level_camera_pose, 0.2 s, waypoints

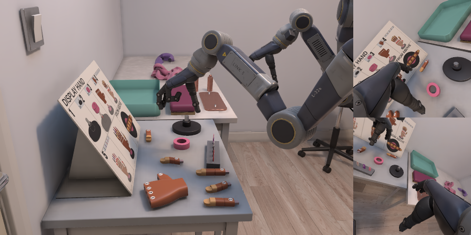R 298 300 1090, 0 100 0, -94 0 33, 96, tips 15 -12 123, 21 106 124, 4 106 125, -13 107 122, -28 104 102. L 11 345 918, 0 100 0, 94 0 -33, 96, tips 15 12 123, 23 -106 124, 6 -106 125, -10 -40 67, -22 -39 62. Base. Camera 494, 0 38 92, 100 0 0
R574575522500600500406500533096t500500500i500500500m500500500r500500500l500500500 L503586479500600500594500467096t500500500i500500500m500500500r500500500l500500500 B500500500

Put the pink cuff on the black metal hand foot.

R575575522500600500406500533096 L503590480500600500594500466083t500488501i501515501m500512500r500500499l501501498
